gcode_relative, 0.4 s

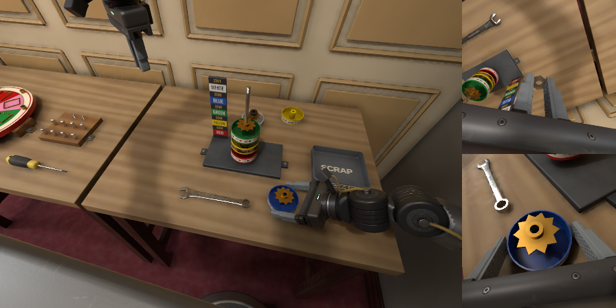R 445 -49 17, 23 79 -57, 96 -28 0, 93. L 538 344 317, 0 0 -100, 59 80 0, 16. Base. Head 15 50. Camera 124 20 567, 62 17 -77, 26 -97 0

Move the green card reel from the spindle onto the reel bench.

T1 G91 G1 X-2.2 Y-7.7 Z25.3 A0.0 B0.0 C0.0 S104.3
T2 G91 G1 X0.0 Y0.0 Z0.0 A0.0 B0.0 C0.0 S0.0
